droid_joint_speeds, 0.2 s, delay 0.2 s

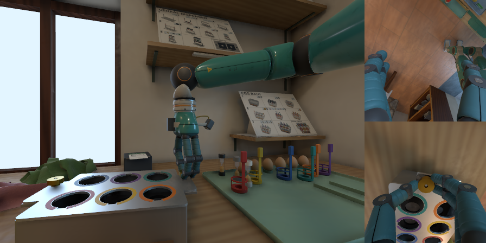R joints 90 93 -72 115 -82 81 65, 431 -347 108, 0 0 -100, -93 38 0, 21, tips 0 -19 145, 12 17 146, -12 20 146. L joints 124 136 -86 127 -69 105 -71, 246 470 242, 0 0 -100, 0 -100 0, 126, tips 0 75 145, 12 -74 147, -12 -74 147. Torso joints 441. Base. Head -46 0. Camera 167 -65 232, 70 -72 0, -72 -70 0

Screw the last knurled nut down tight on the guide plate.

[-0.01, -0.01, 0.00, 0.03, -0.04, 0.00, 2.11, 0.95, 0.000, 0.000, 0.000, 0.000, 0.000, 0.000, 0.000, 0.000, 0.000, 0.00, 0.00, 0.00, 0.00, 0.00, 0.00, 0.00, 0.00, 0.000, 0.000, 0.000, 0.000, 0.000, 0.000, 0.000, 0.000, 0.000, 0.000, 0.000, 0.000, 0.00, 0.00, 0.00]
